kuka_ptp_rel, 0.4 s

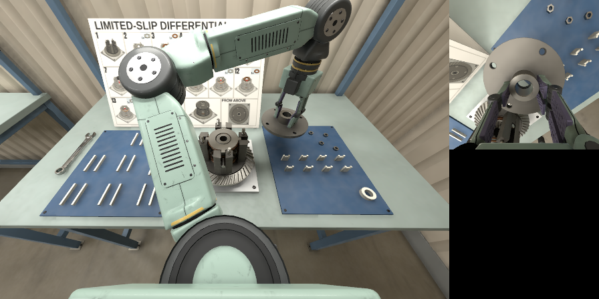R joints -30 116 74 100 61 100 -30, 635 -201 149, 0 0 -100, -71 -70 0, 46. Torso joints 589. Base. Head 0 50. Camera 234 0 458, 64 0 -77, 0 -100 0

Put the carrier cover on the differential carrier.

PTP_REL {A1 -10.69, A2 0.83, A3 -9.09, A4 3.87, A5 -4.58, A6 5.25, A7 2.34}
GRIP(29.7)
SET_torso({t1 0.8})
